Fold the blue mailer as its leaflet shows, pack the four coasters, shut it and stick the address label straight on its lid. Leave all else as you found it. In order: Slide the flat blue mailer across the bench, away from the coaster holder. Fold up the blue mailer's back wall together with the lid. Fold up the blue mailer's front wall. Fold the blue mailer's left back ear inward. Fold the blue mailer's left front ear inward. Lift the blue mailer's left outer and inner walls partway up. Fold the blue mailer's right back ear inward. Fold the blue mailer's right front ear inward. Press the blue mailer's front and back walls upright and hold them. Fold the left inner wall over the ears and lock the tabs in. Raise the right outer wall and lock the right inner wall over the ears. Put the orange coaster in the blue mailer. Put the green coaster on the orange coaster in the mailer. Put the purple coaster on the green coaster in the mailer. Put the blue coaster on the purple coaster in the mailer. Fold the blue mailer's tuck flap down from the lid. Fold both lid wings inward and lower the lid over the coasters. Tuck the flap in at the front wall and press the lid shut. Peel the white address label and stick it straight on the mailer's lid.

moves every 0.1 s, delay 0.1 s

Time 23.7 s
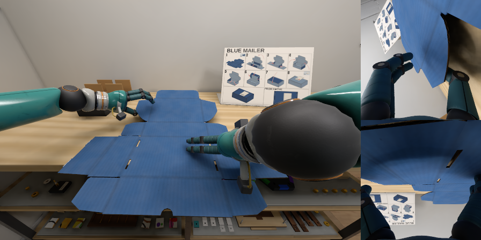C530 R535559316509569572400503509126t500398626i512602629m488602629e600494273 L468549366576532557451585518033t500526646i512476646m488476646e404517263 E500530

L500497500500501501500t500502500i500496500m500496500
L501487494501507505500t500504500i500495500m500495500
L501476487503515511500t500504500e483475508
L500472483505519514500e483469510
L499473483506521514500
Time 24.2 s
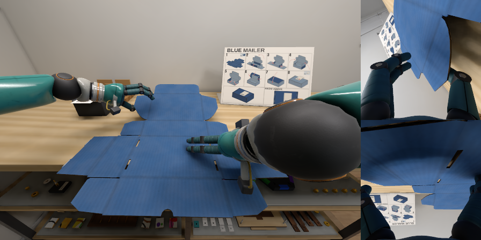C530 R535559316509569572400503509126t500398626i512603628m488602629e600494273 L468541361580540544445577531043t500532646i512472647m488472647e399508265 E500530

L500473483507521513500t500499499
L499476481507521513500t500498499
L499478479508522513500t500497499
L498480477508522512500
L498483475508522511500t500496500
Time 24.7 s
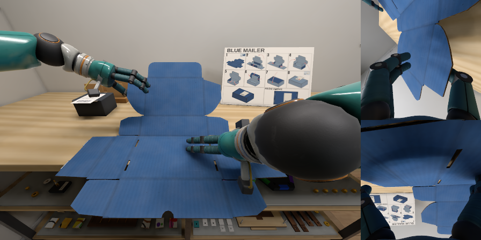C530 R535559316508569572400503509126t500398626i512603628m488602629e600494273 L468529349582555518447558563044t500532645i512471647m488471647e395497269 E500530

L498485473509522511500e493481502
L498487472510522511500e492482501
Ri500499501 L498489470509522510500t500496499e492485499
L498492466508521511500t500496499
R501505500 L497494461507521512500
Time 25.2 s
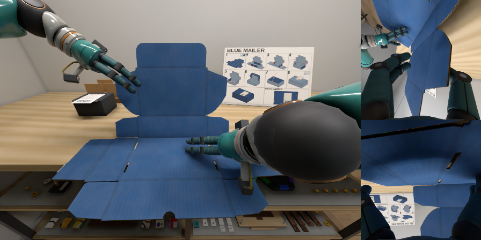C530 R535559316509569572400503509126t500398626i512604627m488602629e600494273 L466523333572569497469536588042t500531645i512471647m488471647e391488269 E500530

L498498458506521512500t500496499
Ri500497503 L498504457505520512500
Ri500496503 L497510458506520512500e491491494
L496515459506520512500t500498500e492492494
Ri500495504 L497518464506519511500
